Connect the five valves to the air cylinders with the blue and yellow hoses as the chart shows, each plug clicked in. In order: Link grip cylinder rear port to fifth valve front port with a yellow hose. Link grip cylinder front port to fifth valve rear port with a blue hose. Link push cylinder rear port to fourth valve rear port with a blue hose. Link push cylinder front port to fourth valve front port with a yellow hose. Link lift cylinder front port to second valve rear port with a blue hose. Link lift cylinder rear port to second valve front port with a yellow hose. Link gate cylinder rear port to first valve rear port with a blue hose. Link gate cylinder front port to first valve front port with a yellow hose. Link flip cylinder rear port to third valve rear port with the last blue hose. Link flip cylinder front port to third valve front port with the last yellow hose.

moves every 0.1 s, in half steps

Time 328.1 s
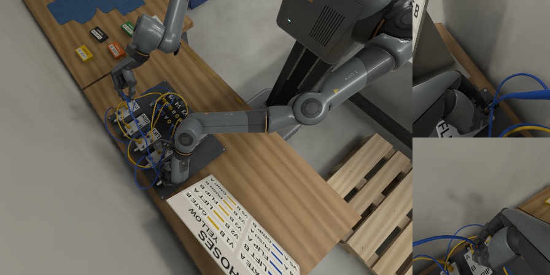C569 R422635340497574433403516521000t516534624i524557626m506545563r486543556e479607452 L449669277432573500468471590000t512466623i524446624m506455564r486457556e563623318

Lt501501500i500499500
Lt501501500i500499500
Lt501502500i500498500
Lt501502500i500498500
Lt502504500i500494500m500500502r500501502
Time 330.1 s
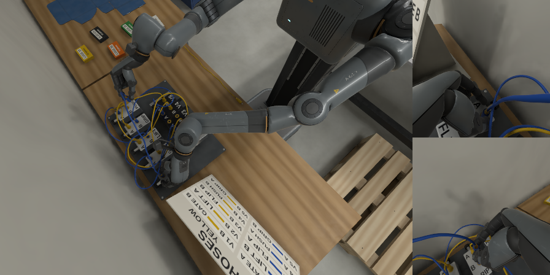C569 R422635340497574433404516521000t516535624i524557626m506545564r486543556e490637437 L450668276432573499468471590011t517473624i525435625m506456575r487460567e563623317

R503500497500510500500t504515495i499484494 L525470500
R505498495500514500500t503511497i499489496m500500499 L525450500e529494460
R504498493498518500500 L517432502e522482465
R504500493498520500500 L509414502e510472475
R504500493500520500500 L512408515500504502500e514478474
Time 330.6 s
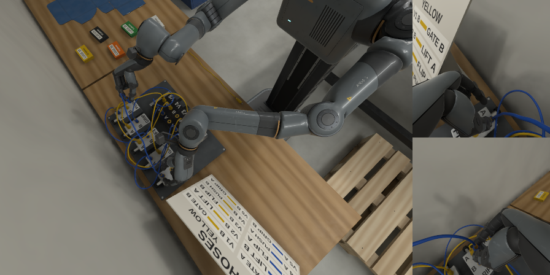C569 R423635338488574433407516534000t516535624i524557626m506545563r486543556e492638433 L455654277432573499468471590011t517473624i525435625m506456575r487460567e569620308

R504500493500524500500 L527416534499510504500e532492465
R506498492500524500500 L542432551500514506500e548506461
R508498490500524500500 L553448563500516508500e555516463
R506500492498522500500 L557464572500518508500e559524471
R506500490498522500500 L560474575500520508500e558526475
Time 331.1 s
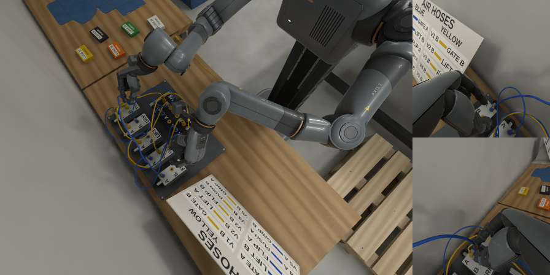C569 R423635336475573437417517553000t516535624i524557626m506545563r486543556e493638426 L466637292428569507481470594011t517473624i525435625m506456575r487460567e582622299

R504500491500522500500 L564480574498522509500e563528478
R506502490500522500500 L569486569499524511500e569528478
R511500487500522500500 L576502549501526512500e589528477
R516502482500522500500 L581526519501528514500e616528477
R529500482498526500500 L579538494500530515500
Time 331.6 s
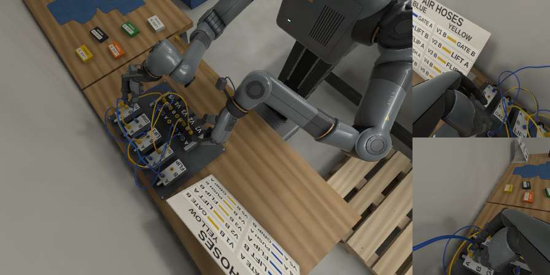C569 R425635334462573443429518569000t516535624i524557626m506545563r486543556e495636418 L485636307425561523505470595011t517473624i525435625m506456575r487460567e604630293

R548504488498530500500 L572538484499528513500
R563502496498534500500 L560530485499524511500
R569504505500536498500t505513496i499486495m500500501 L547522490498522509500
R570504507500536498500t505516495i499484494 L538514495500520508500
R569504505498536500500t505518494i499482492e575528440 L536512495500518508500e564480500
